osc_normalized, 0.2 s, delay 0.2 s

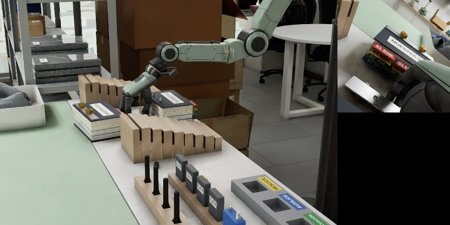R 669 316 24, 1 1 -100, 87 49 2, 22, tips 19 35 148, 31 75 150, 8 76 150, -13 48 75. Base. Camera 286 1945 583, 15 -94 -31, -99 -16 -1

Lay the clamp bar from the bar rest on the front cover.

[0.001, 0.000, 0.192, 0.000, 0.000, 0.000, 0.88, 0.000, 0.000, 0.000, 0.000, 0.000, 0.000, 0.000, 0.000, 0.000, 0.000, 0.003, -0.009, 0.000, 0.000, 0.000]
